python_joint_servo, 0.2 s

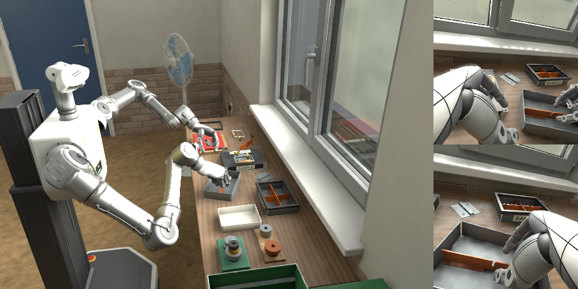R joints 42 13 -54 112 -3 -105 99, 611 27 37, 25 28 -92, 87 -49 9, 17, tips 15 28 134, 16 74 134, 7 48 75, -11 45 66. L joints 44 84 -63 129 45 -22 97, 578 218 110, 0 -71 -70, -100 0 0, 24, tips 14 -23 135, 16 -79 135, 7 -47 80, -11 -44 71. Torso joints 544. Base. Camera 471 -1196 837, 9 89 -44, 99 -12 -4
right.servo_j([0.725, 0.221, -0.939, 1.949, -0.046, -1.841, 1.732])
right.gripper.move(0.017)
right.move_thumb(0.015, 0.028, 0.134)
right.move_index(0.016, 0.074, 0.134)
right.move_middle(0.007, 0.048, 0.075)
right.move_ring(-0.011, 0.045, 0.066)
left.servo_j([0.777, 1.472, -1.096, 2.258, 0.785, -0.376, 1.687])
left.gripper.move(0.024)
left.move_thumb(0.014, -0.023, 0.135)
left.move_index(0.016, -0.079, 0.135)
left.move_middle(0.007, -0.047, 0.080)
left.move_ring(-0.011, -0.044, 0.071)
torso.move(0.544)
base.move(0.000, 0.000, 0.000)

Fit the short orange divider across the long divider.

right.servo_j([0.737, 0.228, -0.904, 1.996, -0.026, -1.870, 1.703])
right.gripper.move(0.024)
right.move_thumb(0.014, 0.023, 0.134)
right.move_index(0.016, 0.077, 0.135)
right.move_middle(0.007, 0.047, 0.076)
right.move_ring(-0.011, 0.044, 0.070)
left.servo_j([0.820, 1.475, -1.130, 2.239, 0.813, -0.383, 1.624])
left.move_thumb(0.014, -0.023, 0.134)
